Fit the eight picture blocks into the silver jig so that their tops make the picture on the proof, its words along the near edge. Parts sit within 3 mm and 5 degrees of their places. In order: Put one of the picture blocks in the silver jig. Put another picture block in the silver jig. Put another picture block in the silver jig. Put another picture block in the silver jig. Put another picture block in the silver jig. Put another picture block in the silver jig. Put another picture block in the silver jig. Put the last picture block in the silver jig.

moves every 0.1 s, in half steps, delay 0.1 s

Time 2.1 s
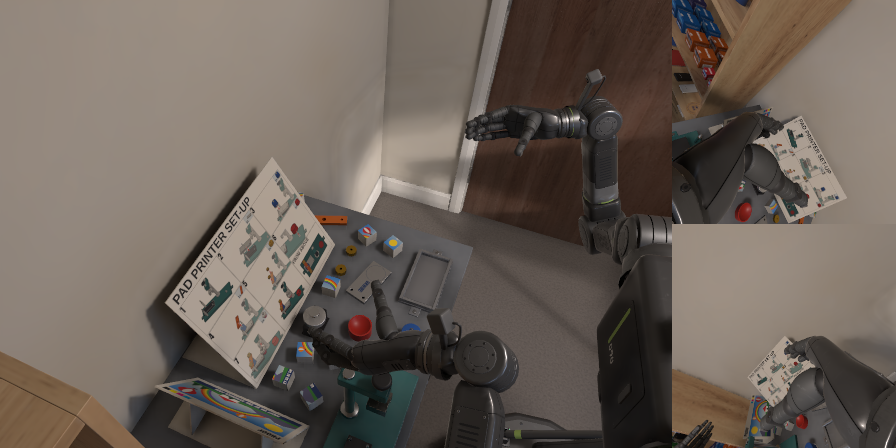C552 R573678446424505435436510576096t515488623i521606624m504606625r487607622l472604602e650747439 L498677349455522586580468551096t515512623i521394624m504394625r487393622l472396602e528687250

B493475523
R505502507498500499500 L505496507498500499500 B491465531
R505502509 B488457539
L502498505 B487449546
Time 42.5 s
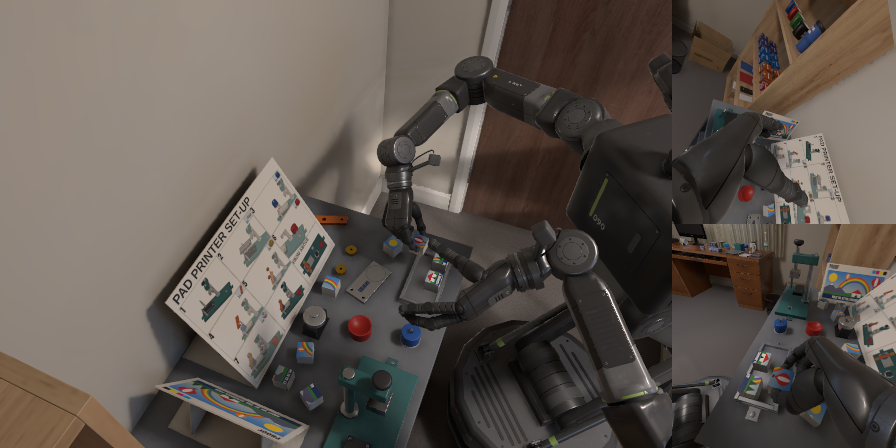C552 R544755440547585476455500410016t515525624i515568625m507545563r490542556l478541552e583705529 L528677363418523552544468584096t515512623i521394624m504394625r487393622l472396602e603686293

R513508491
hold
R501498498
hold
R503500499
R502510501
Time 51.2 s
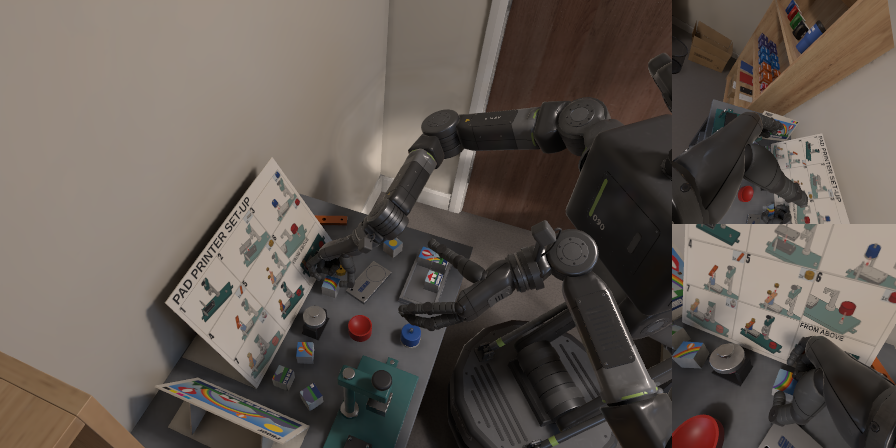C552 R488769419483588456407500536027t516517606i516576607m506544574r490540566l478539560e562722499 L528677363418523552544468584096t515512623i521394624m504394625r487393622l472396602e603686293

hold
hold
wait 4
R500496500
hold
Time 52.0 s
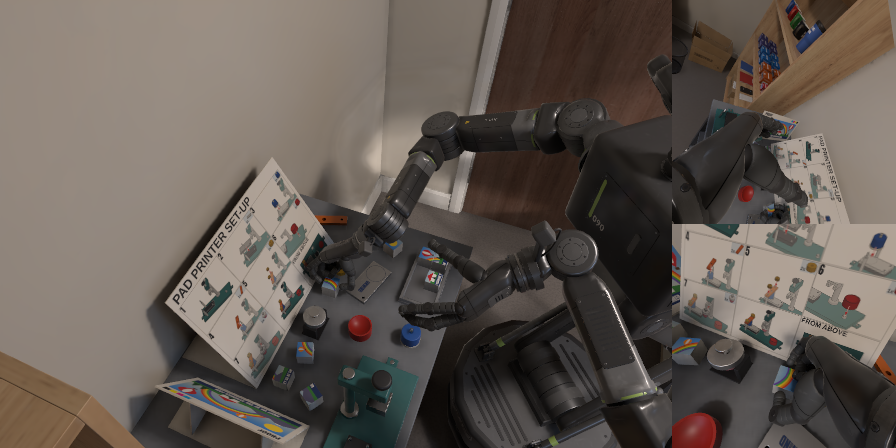C552 R488770419483588456407500536027t516517606i516576607m506544574r490540566l478539560e562723498 L528677363418523552544468584096t515512623i521394624m504394625r487393622l472396602e603687293

hold
hold
Rt501505500i501495500
hold
hold
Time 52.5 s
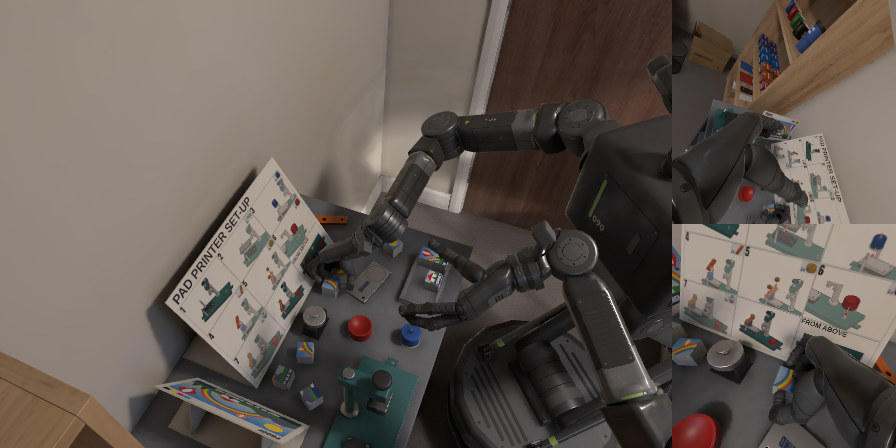C552 R488770419483588456407500536024t517520606i517574607m506544574r490540566l478539560e562723498 L528677363418523552544468584096t515512623i521394624m504394625r487393622l472396602e603687293

Rt500502500i500495500
hold
Rt500501500i500495500
Rt500499500i500499500
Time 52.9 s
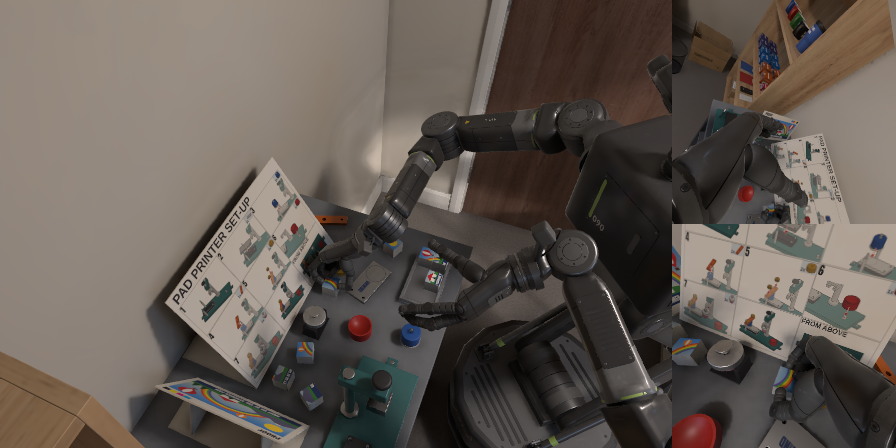C552 R488770419483588456407500536019t517522607i517569607m506544574r490540566l478539560e562723498 L528677363418523552544468584096t515512623i521394624m504394625r487393622l472396602e603687293

Rt500502499i500498499m500500499r500500499l501500499
Rt500503499i500498499m500500497r500500497l501500497
Rt500505499i500496499
R503486499i501495499m500500497r500500497l501500497
R503464499t500502499i501496499m500500497r500500497l501500497
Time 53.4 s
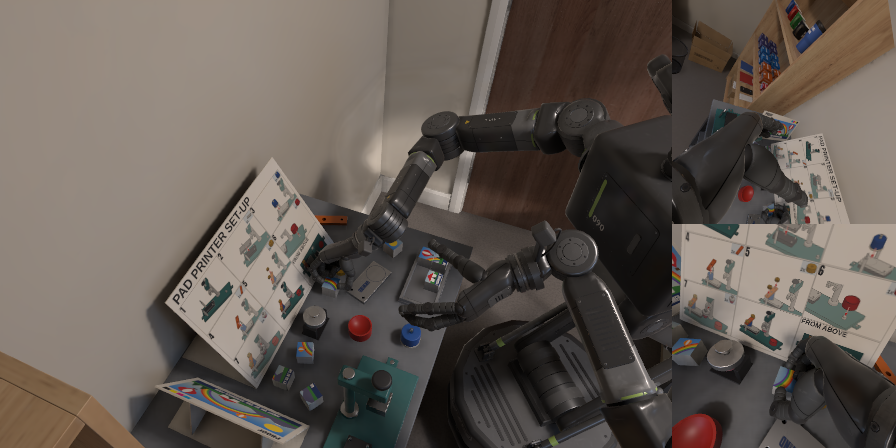C552 R488770419483588456407500536018t517523607i517569608m506544571r490540563l479539557e562723498 L528677363418523552544468584096t515512623i521394624m504394625r487393622l472396602e603687293

R510446503500492500500m500500497
R528446507500476500500m500500497r500501498l500501499
R544458510500464500500l500501499
R554474512500460500500
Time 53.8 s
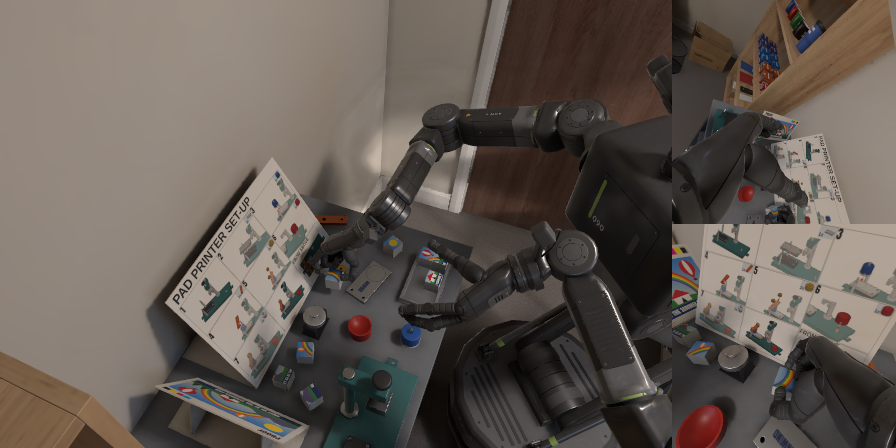C552 R492761420488588455403500526018t517523607i517569608m506544568r490540560l479540555e562719502 L528677363418523552544468584096t515512623i521394624m504394625r487393622l472396602e603687293

R555486511500460500500r500501499
R555492511500460500500t499503499m500500499e525470545
R551492509498460499500
R549490508498460499500i500495498l500501499
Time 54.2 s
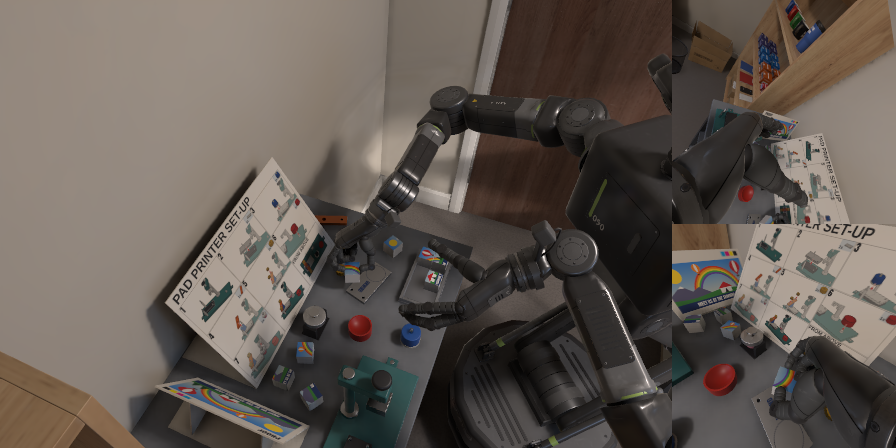C552 R503758422500589454400500498018t517523607i517569608m506544567r490541559l479540554e567714512 L528677363418523552544468584096t515512623i521394624m504394625r487393622l472396602e603687293

R549494508500460500500i500496499m500501499r500501499
R549492508500458500500t500502499
R548492507500458500500t501503498i501496498
R548494507500460500500i501495498
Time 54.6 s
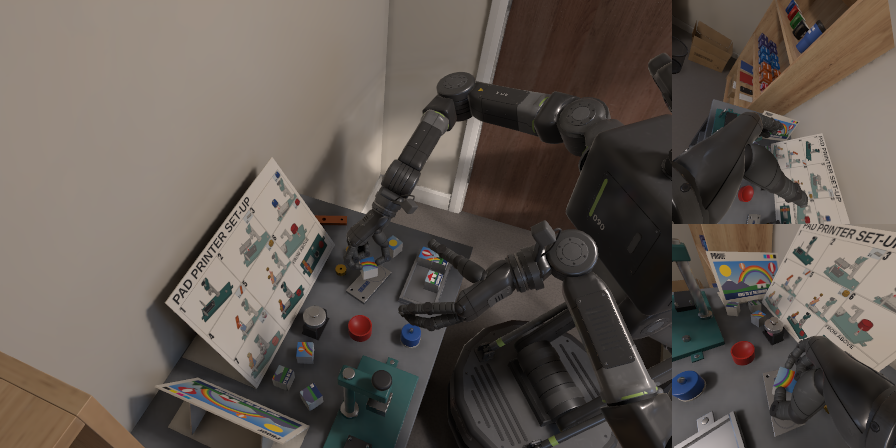C552 R513757424514588455404500470018t517523607i517569608m506545566r490542559l479541553e571709519 L528677363418523552544468584096t515512623i521394624m504394625r487393622l472396602e603686293

R548494507500460500500t500504498m500500499r499500499l500500499
R548494507500460500500t499502499i500496499
R548494505500458500500
R550496506500458500500t500503499i501495498
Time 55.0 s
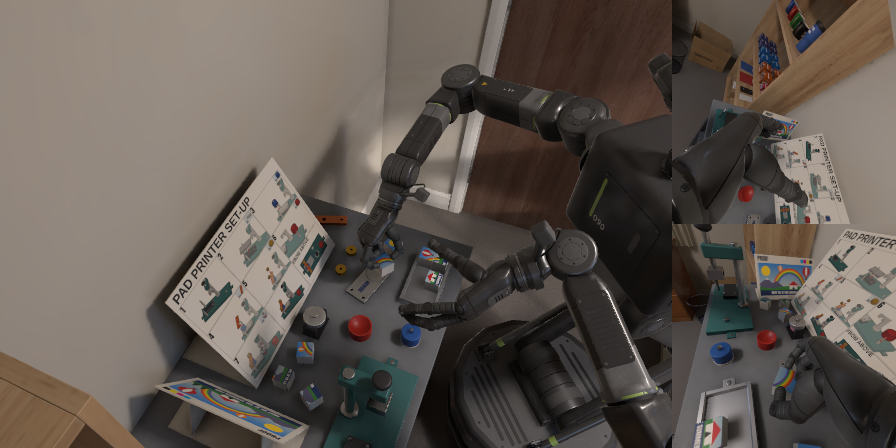C552 R523757425525588461416500445018t517524607i517569608m506545565r490542558l478541552e574706522 L528677363418523552544468584096t515512623i521394624m504394625r487393622l472396602e603686293

R552496507500460500500t500502499i501496498m500500501r500500501l501500501
R554496508501460498500t500503499i501495498
R556496507501458498500i500496498
R559496506500458500500t499502499
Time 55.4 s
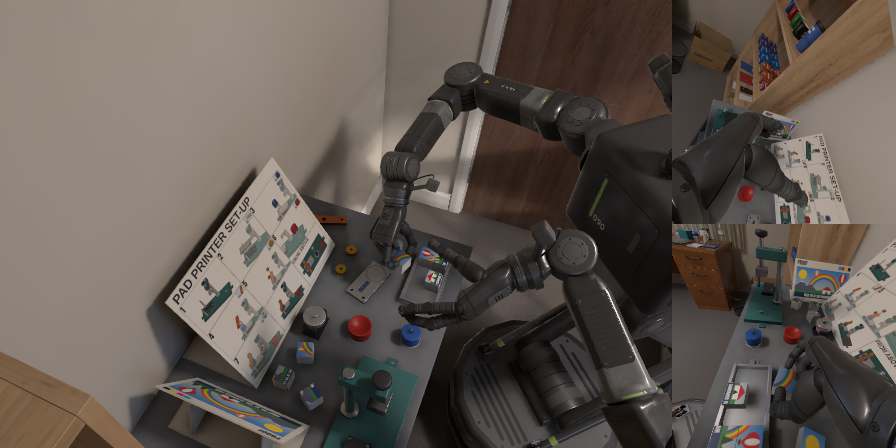C552 R533756427536588470435500424018t517523607i517569608m506545566r490542559l479541553e576705524 L528677363418523552544468584096t515512623i521394624m504394625r487393622l472396602e603686293

R556502507500462500500
R548512505500466500500
R532514502500476500500m500499501
R515508501
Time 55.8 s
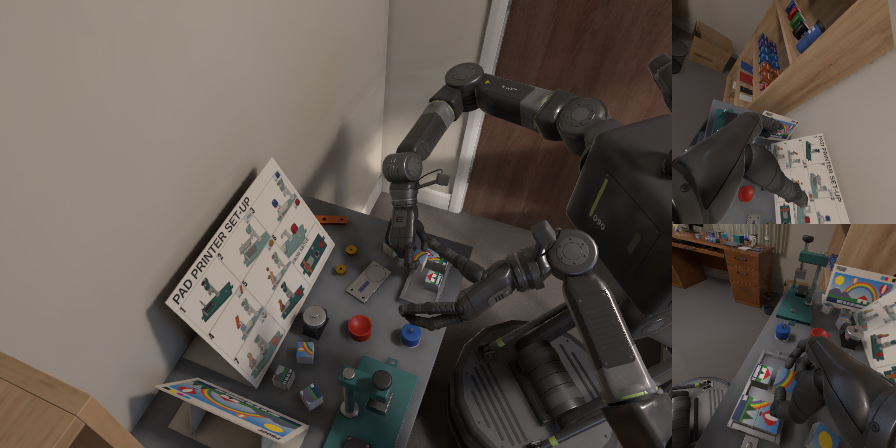C552 R544758429542589480456500410018t517523607i517569608m506545566r490542559l479541553e577706524 L528677363418523552544468584096t515512623i521394624m504394625r487393622l472396602e603686293

R504500500500496500500
hold
R503498499
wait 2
R503500499
hold
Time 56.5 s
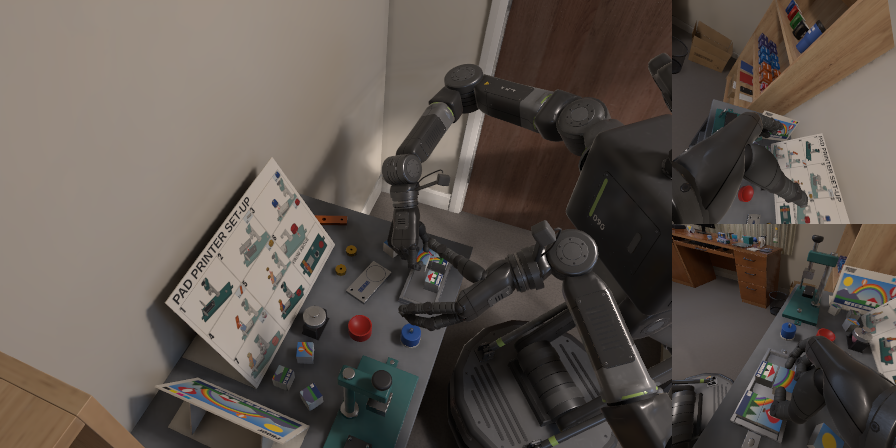C552 R545759429542588481459500409018t517523607i517569608m506544567r490542559l479541553e577707524 L528677363418523552544468584096t515512623i521394624m504394625r487393622l472396602e603686293

hold
hold
R503508499
R504520500
R504526500e498502499
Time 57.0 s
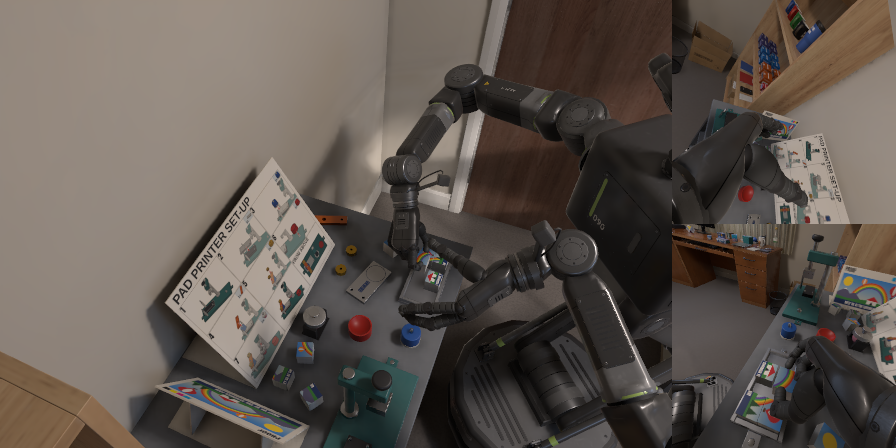C552 R545759429542588481459500409018t517523607i517569608m506544567r490542559l479541553e577707524 L528677363418523552544468584096t515512623i521394624m504394625r487393622l472396602e603686293

R504524502
R510514503
R518506504
R514502502
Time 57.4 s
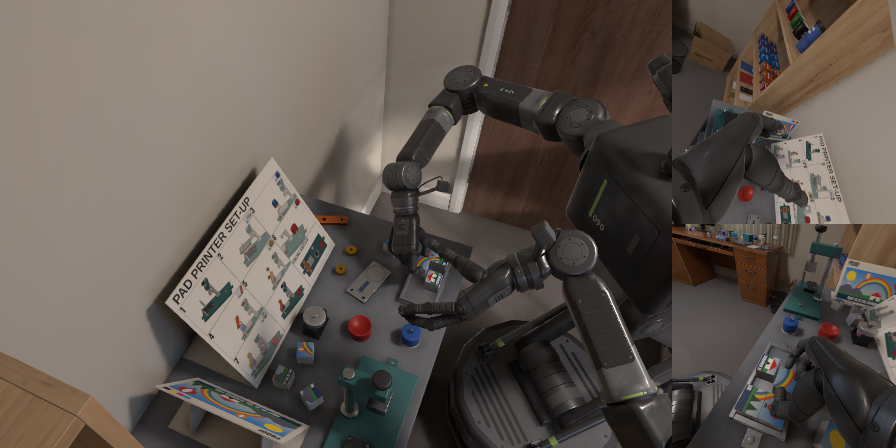C552 R546764430543588481459500409018t517523607i517569608m506544567r490542559l479541553e577708524 L528677363418523552544468584096t515512623i521394624m504394625r487393622l472396602e603687293

hold
R502502501
R500504500
R500508500
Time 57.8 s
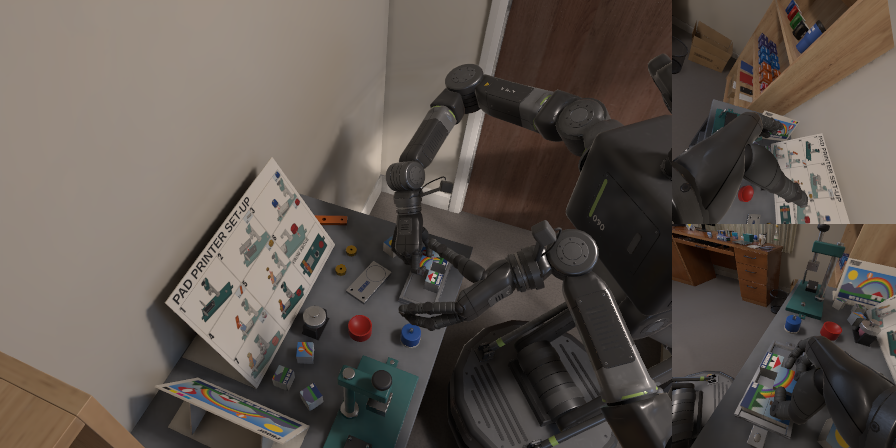C552 R547765430542588481459500409018t517523607i517569608m506544567r490542559l479541553e578708525 L528677363418523552544468584096t515512623i521394624m504394625r487393622l472396602e603687293

R501508498
hold
hold
hold
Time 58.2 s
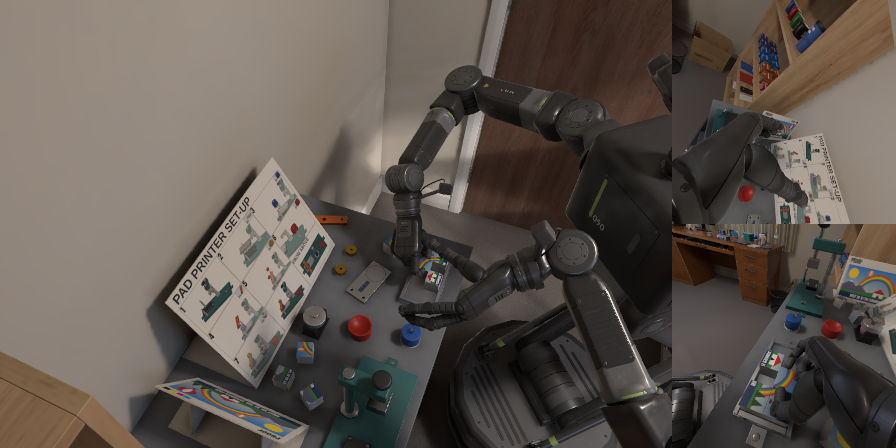C552 R547767430543588481459500409018t517523607i517569608m506544567r490542559l479541553e577708524 L528677363418523552544468584096t515512623i521394624m504394625r487393622l472396602e603687293

Rt500501499i500498499
Rt501500500i500499500
Rt500499500i500501500
Rt500498500i500502500
Rt499497500i500503500
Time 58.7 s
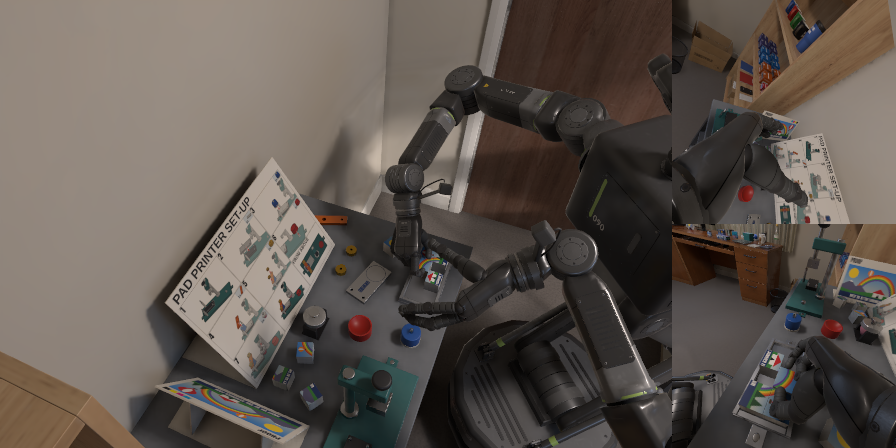C552 R547767430542588481459500409018t517523607i517569608m506544567r490542559l479541553e577708524 L528677363418523552544468584096t515512623i521394624m504394625r487393622l472396602e603687293

Rt499496500i499505500m500500501r500500501l500500501
Rt499494500i499507500m500500504r500500502
Rt498495500m500500506l500499502
Rt498496500m500500505r500500502l501498503
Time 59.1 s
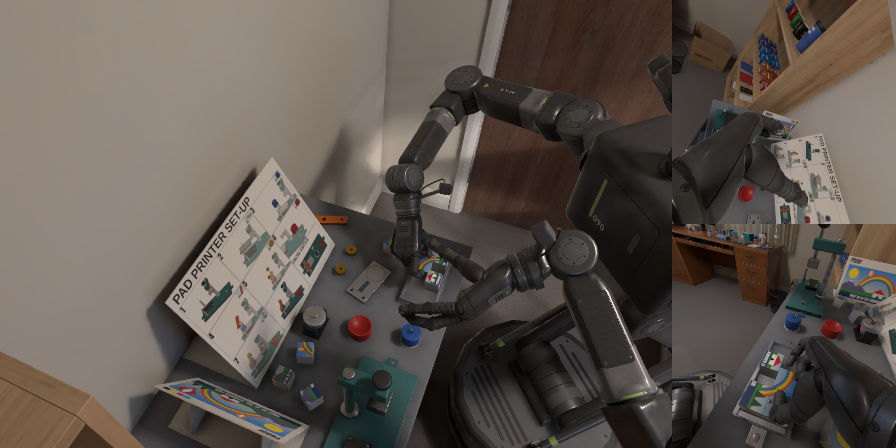C552 R547767430542588481459500409027t516518607i516576608m506544569r490542560l478541554e577708524 L528677363418523552544468584096t515512623i521394624m504394625r487393622l472396602e603687293

Rt499498500m500500503r500500502l501498503
R502488501m500500502r500500502l501499503
R502468501t500499500r500500502l500500502
R500454500497500492500t501500500r500500502l500500502
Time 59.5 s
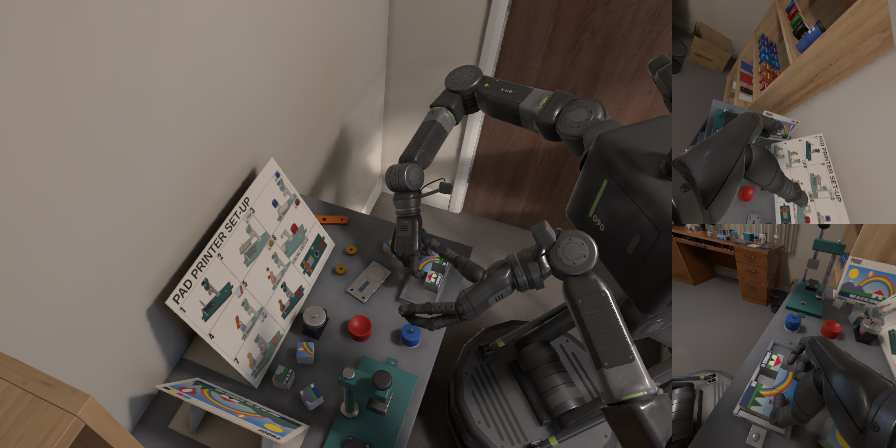C552 R547765430542588481459500409030t515515607i516578608m506543574r490542563l479539558e578708525 L528677363418523552544468584096t515512623i521394624m504394625r487393622l472396602e603687293

R500454500492500480500t501501500
R498462499489500472500r500499501
R497470501486500469500r500499501
R497472501484500468500
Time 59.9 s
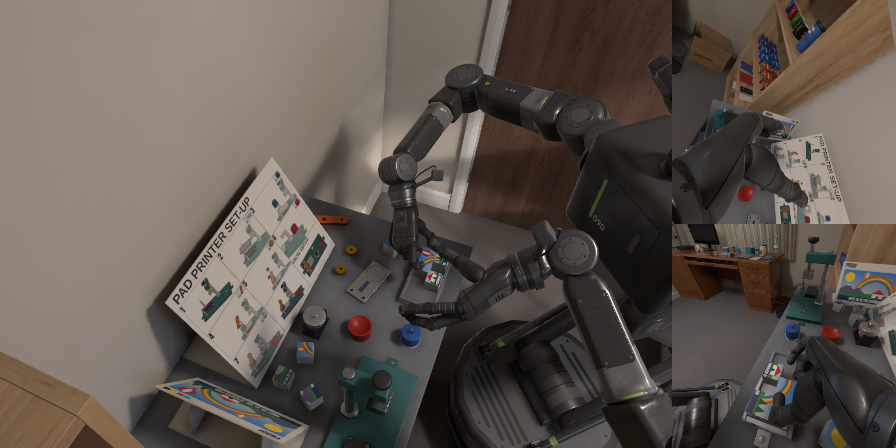C552 R547757430554581476459500409029t516516607i516578608m506544574r490541565l479539559e577707525 L528677363418523552544468584096t515512623i521394624m504394625r487393622l472396602e603687293

R497474501484500468500r500499501
R498472499486500469500
R498472499488500470500
R500476500491500478500
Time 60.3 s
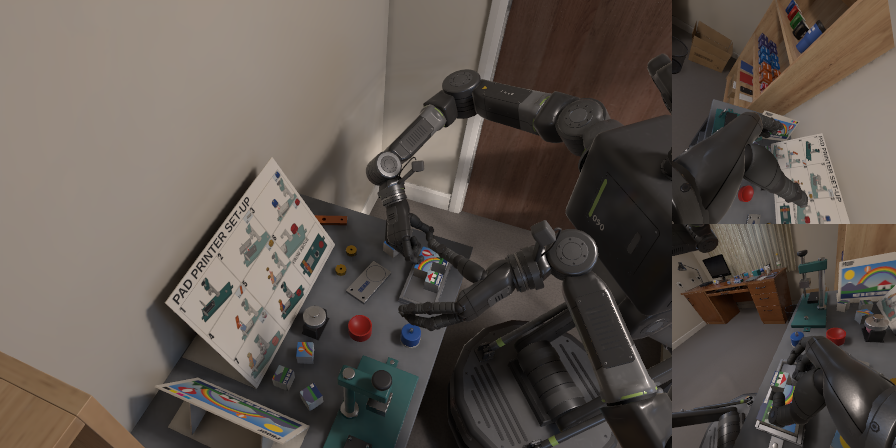C552 R547751430570564468459500409029t516516607i516578608m506544574r490540566l479539559e576710522 L528677363418523552544468584096t515512623i521394624m504394625r487393622l472396602e603687293

hold
R503494499499500497500
hold
hold
hold
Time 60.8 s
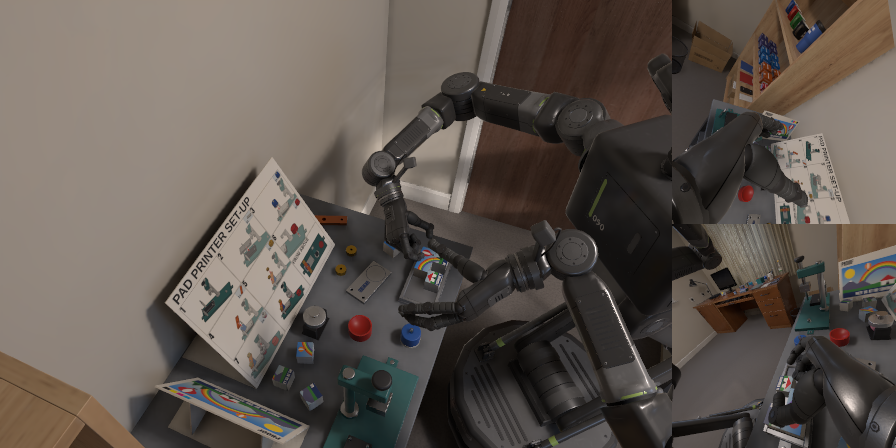C552 R547749430575557466459500409029t516516607i516578608m506544574r490540566l479539559e575711521 L528677363418523552544468584096t515512623i521394624m504394625r487393622l472396602e603687293

B502505497
B504513491
B507523484
B511533479
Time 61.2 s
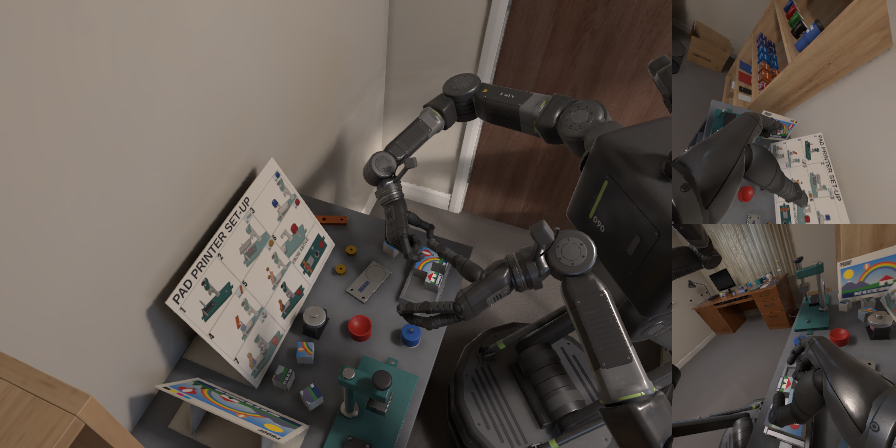C552 R547749429574557465457500410029t516516607i516578608m506544574r490540566l479539559e576711520 L527677363418523553545468583096t515512623i521394624m504394625r487393622l472396602e602687291

B514541473
B517549468
B519555463
B521560460
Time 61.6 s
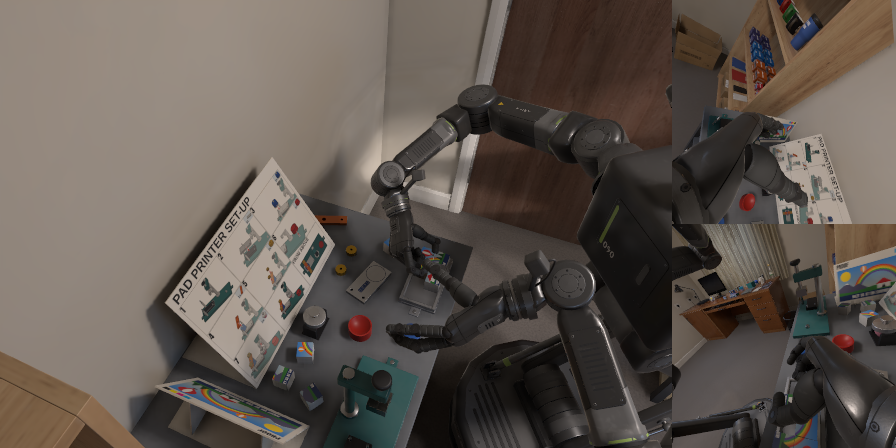C552 R548749418571558459450500413029t516516607i516578608m506544574r490540566l479539559e583711508 L523677353423523559552468579096t515512623i521394624m504394625r487393622l472396602e593687277

B522564457
B524567455
B524568455
B524568454
